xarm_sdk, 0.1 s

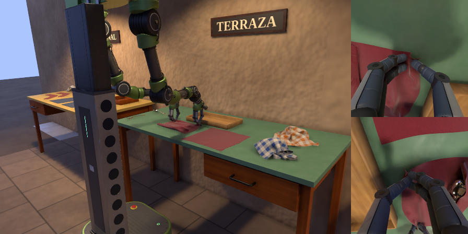R 582 -120 840, 0 0 -100, -100 3 0, 0, tips 0 -3 145, 12 5 147, -12 1 146. L 581 121 817, 0 0 -100, 100 3 0, 8, tips 0 12 146, 12 -14 146, -12 -12 147. Base. Camera -744 -1258 1355, 67 69 -26, 71 -70 -4
right.set_servo_cartesian([581.8, -120.0, 839.7, 179.9, 0.1, -91.9])
right.set_gripper_position(0)
right.move_thumb(0.0, -2.9, 144.9)
right.move_index(11.5, 5.1, 146.9)
right.move_middle(-11.5, 0.9, 145.9)
left.set_servo_cartesian([581.5, 121.0, 817.1, 179.8, 0.2, 91.9])
left.set_gripper_position(54)
left.move_thumb(0.0, 12.4, 145.7)
left.move_index(11.5, -13.8, 146.2)
left.move_middle(-11.5, -11.7, 146.5)
base.move(0.0, 0.0, 0.0)

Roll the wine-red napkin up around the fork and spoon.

right.set_servo_cartesian([581.9, -120.0, 839.5, 179.9, 0.0, -92.0])
right.move_thumb(0.0, 15.5, 134.4)
right.move_index(11.5, -10.4, 139.0)
right.move_middle(-11.5, -12.6, 138.3)
left.set_servo_cartesian([576.4, 120.9, 814.4, 180.1, 0.2, 91.9])
left.set_gripper_position(0)
left.move_thumb(0.0, 6.4, 145.7)
left.move_index(11.5, -9.8, 146.8)
left.move_middle(-11.5, -6.7, 146.5)
